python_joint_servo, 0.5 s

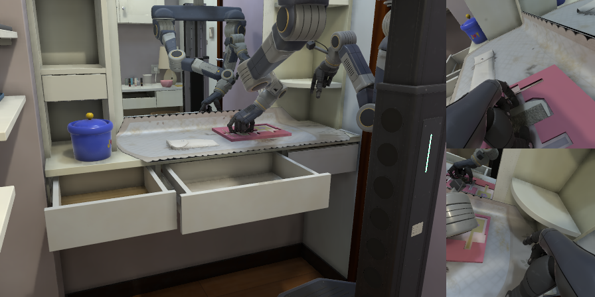R joints -57 14 50 132 -25 -101 28, 411 -180 943, 13 18 -98, 85 -53 1, 72, tips 15 -12 123, 15 105 124, 7 44 75, -10 39 67, -22 39 60. L joints -14 59 -75 36 22 -91 142, 598 42 768, 28 -1 -96, -16 -99 -4, 23, tips 17 -20 107, 17 -72 108, 6 -45 63, -10 -43 56, -22 -42 51. Torso joints 573. Base. Camera -703 921 1143, 82 -50 -27, -52 -85 0
right.servo_j([-1.001, 0.252, 0.864, 2.301, -0.428, -1.760, 0.481])
right.gripper.move(0.072)
right.move_thumb(0.015, -0.012, 0.123)
right.move_index(0.015, 0.105, 0.124)
right.move_middle(0.007, 0.044, 0.075)
right.move_ring(-0.010, 0.039, 0.067)
right.move_little(-0.022, 0.039, 0.060)
left.servo_j([-0.239, 1.034, -1.314, 0.629, 0.376, -1.591, 2.474])
left.gripper.move(0.023)
left.move_thumb(0.017, -0.020, 0.107)
left.move_index(0.017, -0.072, 0.108)
left.move_middle(0.006, -0.045, 0.063)
left.move_ring(-0.010, -0.043, 0.056)
left.move_little(-0.022, -0.042, 0.051)
torso.move(0.573)
base.move(0.000, 0.000, 0.000)

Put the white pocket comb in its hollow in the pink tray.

right.servo_j([-1.020, 0.243, 0.848, 2.293, -0.434, -1.730, 0.497])
right.gripper.move(0.036)
right.move_thumb(0.015, 0.010, 0.115)
right.move_index(0.017, 0.075, 0.108)
right.move_ring(-0.010, 0.040, 0.066)
right.move_little(-0.021, 0.039, 0.060)
left.servo_j([-0.221, 1.042, -1.312, 0.669, 0.373, -1.623, 2.469])
left.gripper.move(0.030)
left.move_thumb(0.016, -0.017, 0.107)
left.move_index(0.016, -0.078, 0.108)
left.move_middle(0.006, -0.044, 0.065)
left.move_ring(-0.010, -0.042, 0.058)
left.move_little(-0.021, -0.042, 0.051)
